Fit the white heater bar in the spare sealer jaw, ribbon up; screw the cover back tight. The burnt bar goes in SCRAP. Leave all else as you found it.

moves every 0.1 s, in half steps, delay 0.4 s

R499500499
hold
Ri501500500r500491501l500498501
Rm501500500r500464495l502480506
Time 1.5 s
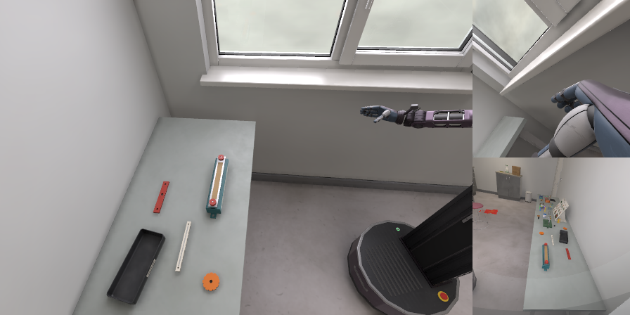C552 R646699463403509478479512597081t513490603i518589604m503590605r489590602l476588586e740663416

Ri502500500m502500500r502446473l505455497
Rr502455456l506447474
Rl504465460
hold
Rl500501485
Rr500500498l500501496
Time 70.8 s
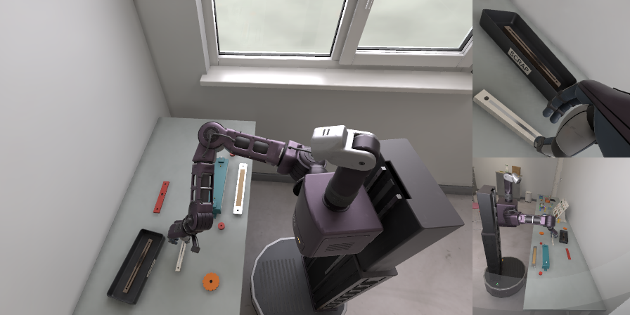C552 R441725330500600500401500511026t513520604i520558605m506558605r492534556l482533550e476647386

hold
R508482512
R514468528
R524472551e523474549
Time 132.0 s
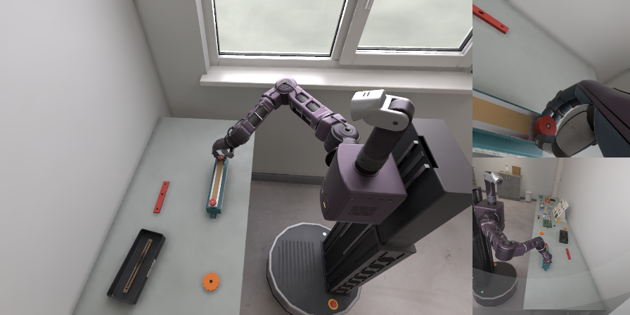C552 R475718423500600500412500548020t512523604i520555604m505555604r492535547l482535543e544657456

R500498497500562500500
R499498499501552501500e452460465
R499498499501526501500
Rt506524491i498490497r499501500
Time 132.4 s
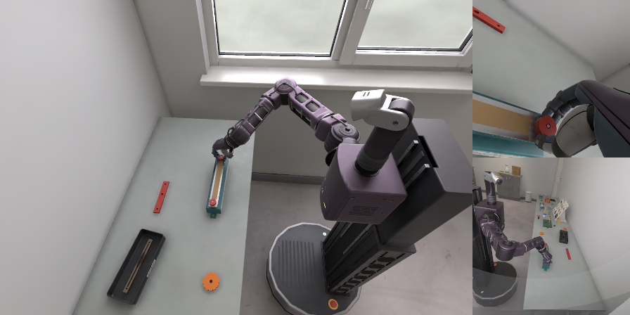C552 R475718423500600500416500555020t513523604i520555605m505555604r492535547l482535543e543657455

hold
hold
Rt502513497i499495499m500495498
Rt499500500i501500500m500501500r501499500
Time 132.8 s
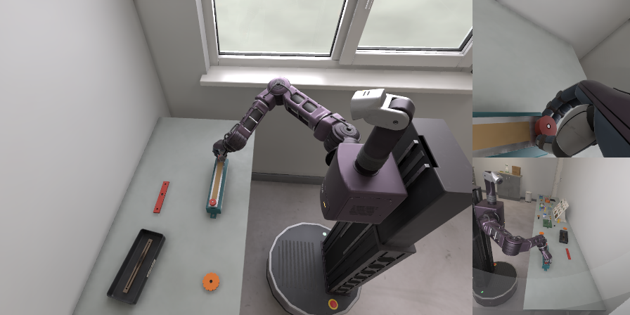C552 R475718423499600501431499572020t512523604i520555604m505555604r492535547l482535543e537652451

Rt499498500i500502500m500502500
Rt499497500i500504500m500504500
Rt500497499i500504500m500504500
Ri500502500
Rt500498500
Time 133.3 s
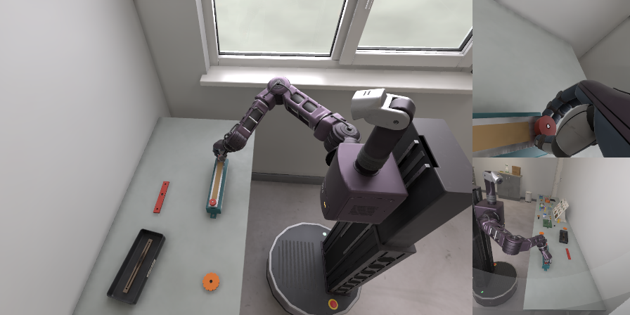C552 R474718423499600500431499573023t512521604i520556605m505556605r492535547l482535543e537652451

Ri500501500m500501500r500499501l500498502
R501500499500480500500t501500501r499499505l500498505e512492508
R500500497500442500500i500502501m500501501r499499504l500499503
R501498499500412500500l500500502
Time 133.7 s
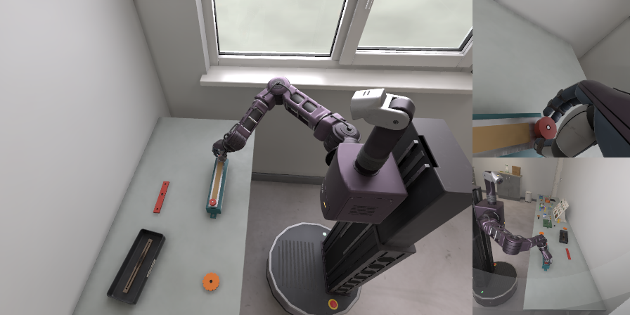C552 R474718423500600500431499573030t512517604i520559605m505560605r492535547l482535543e537652451

R504498499500398500500r500501503l501500501e564500539
R504498499500396500500r500501503
R503498497500396500500l500500501
R500498500500416500500r500500502l500500501
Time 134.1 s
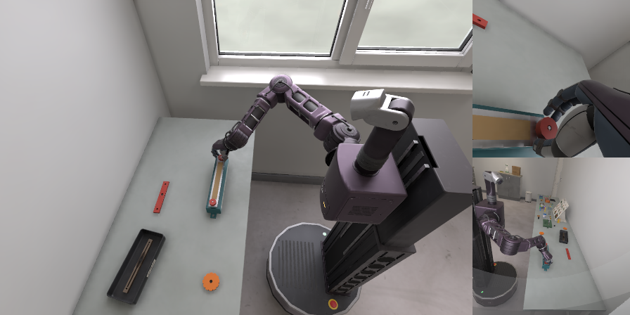C552 R474718423500600500408500540031t513517604i520562606m505561605r491534551l482533546e543651455

R497496500500452503500l500500501
Rl500500501
Rr500499501l500500501
Rt500503499i500497499m500498499l500500502
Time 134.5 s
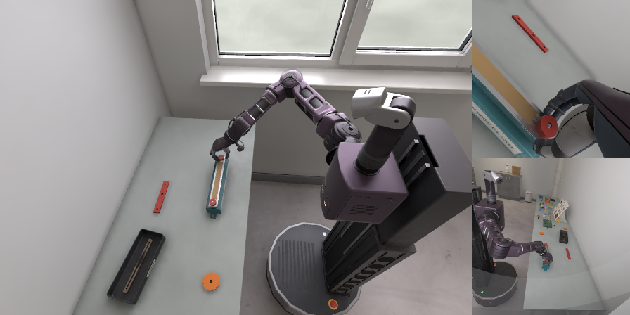C552 R475718423500600501402501480031t513517605i520562606m505561606r492534554l482533548e551650459

Rt501511498i499493499m500494498r500500499l501500500
Rt500504499i499497499m500498499r500501500l501500501
Rt501512498i499494499m500495499r500500498l501500499
Rt502520494i499491498m500492498r500500497l500500498
Rt502524492i499489497m500490497
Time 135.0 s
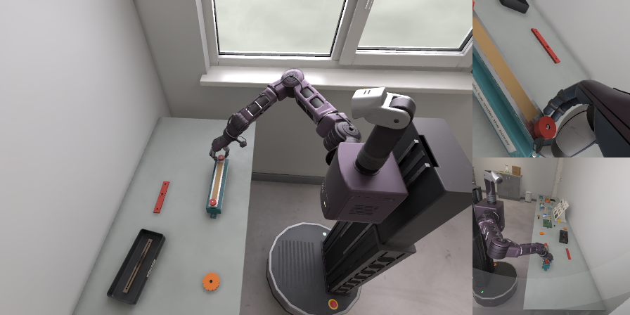C552 R474718423500600500403500477029t513519604i520560605m505560605r492534555l482533549e552650460

Rt502525491i499488496m500490496l500500498
Ri499487496m499489496r500500498l501501498
R500500497500516500500r500500498e500510500
R500500497499552499500t502525491r500500498l501501498e492518497
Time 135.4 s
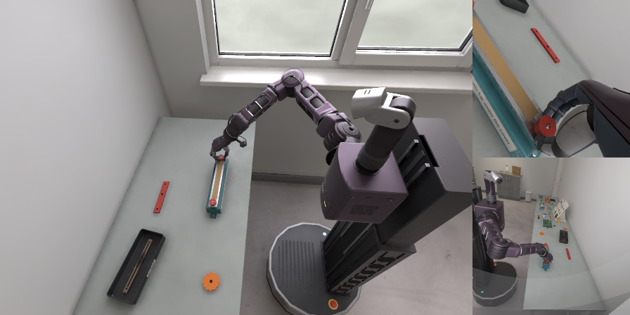C552 R475718423500600500403500477021t513523604i520556605m505556604r492534553l482533548e552650460

R500498497500578500500i498489497r500500498l500500498
R499498499501560501500
R499498499501528501500t505517495i498493498m500493498r500501498l500500498
Rt506520493i498492497m500492497
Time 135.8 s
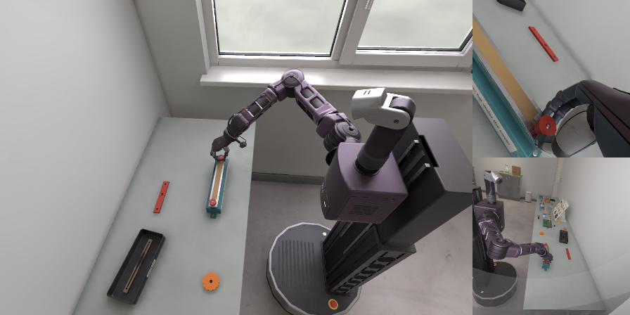C552 R475718423501600500400501497019t511523604i521555605m504555604r492534550l483534545e551652459

Rt507523492i498491497m500491496l500501499
Rt507526490i498489496m500489495r500501499
R499500499500522500500
R499500499500558500500m500490496
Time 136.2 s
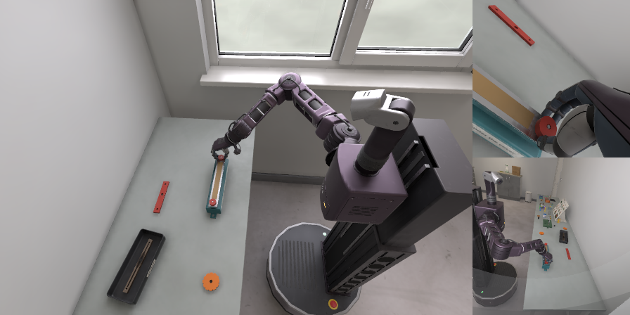C552 R474718422500600501401500517020t510523604i521555605m505555605r492535548l482534543e549653458

R499498499500564500500t507526490r499501499
R499498499500540500500
hold
hold
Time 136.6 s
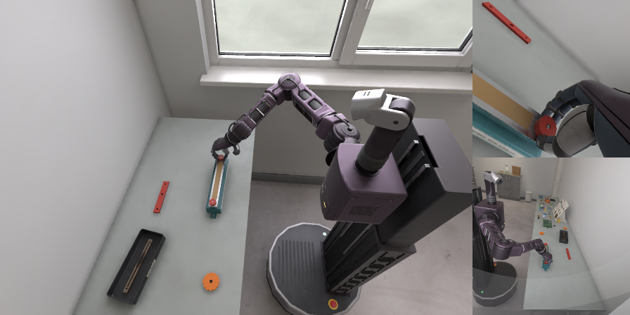C552 R474718422500600501408500538020t510523604i521555605m505555604r492535547l482535543e546653457

R500498500500506500500t510526490i497489497
R501500499500536500500e474492483
R500500497500562500500e450478465
R499498499500556500500
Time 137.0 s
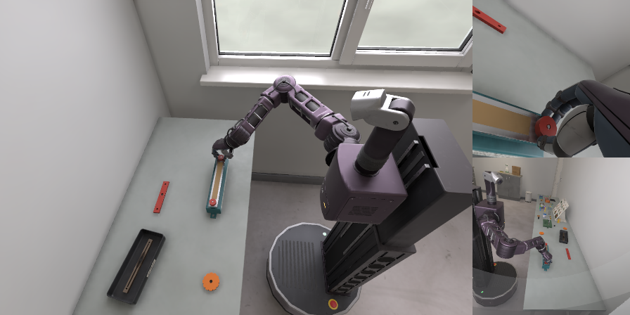C552 R474718422500600501412500548019t510523604i521554604m505555604r491536547l482535543e543654456

hold
Rt512526490m499489495
hold
Rt514526489
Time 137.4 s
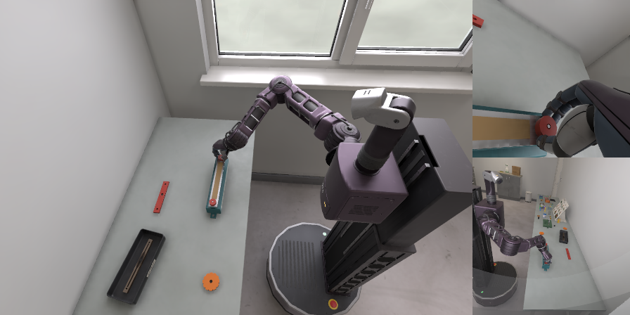C552 R474718422500600500430500572020t508523604i520555605m505556605r491536547l482535543e537651451

R500500497500516500500e484484485
R500500497499544499500e461456460
R497498497500552500500e456448451
R497498497500536500500t513525490i498486495m501491497
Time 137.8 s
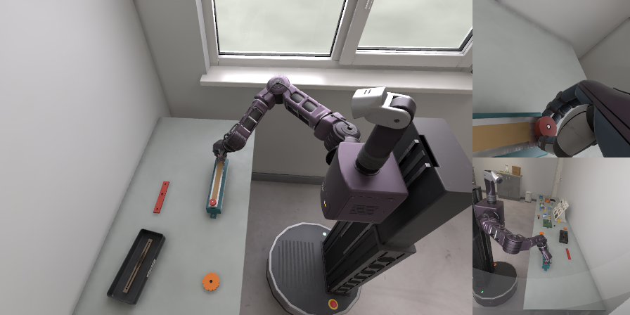C552 R475718423500600500431500573019t510523604i520555605m504555604r491536547l482535543e536651451

hold
hold
Rt515526489
Rt512520493i497490497m499493497
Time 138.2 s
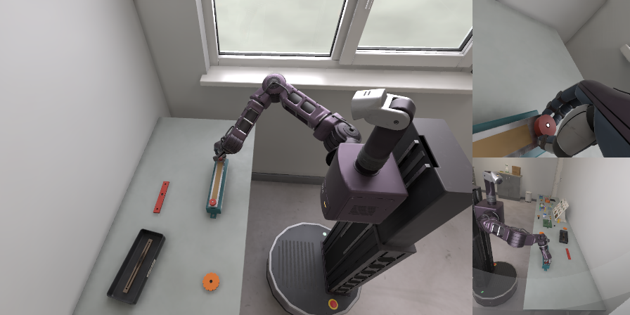C552 R475718423500600500452500588019t509524603i520555605m505555604r491536547l482535543e530644444

Rt504507499i499497499m500497499
Rt500499500i500501500m500501500
Rt500497500i500503500m500503500
Rt501495500i500505500m500505500
Rt504493500i500508500m500509500r500499504l500500502
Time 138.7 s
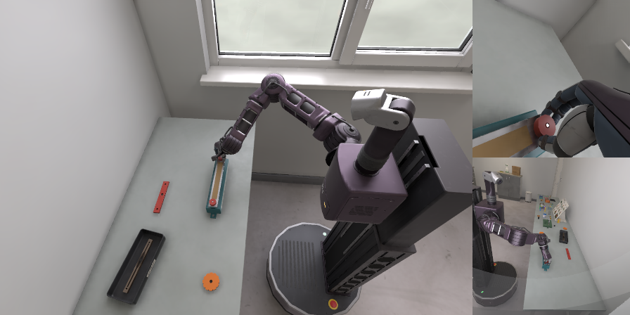C552 R475718423500600500452500588019t508523604i521556605m505555604r491536547l482535543e530644444

Rt505493500i500505500r500499503l500499503
Rt504497501m500503501r500498506l500498505
R501496499i499500500r500500503l500499503
R501486499r500500503l500500503e502478496
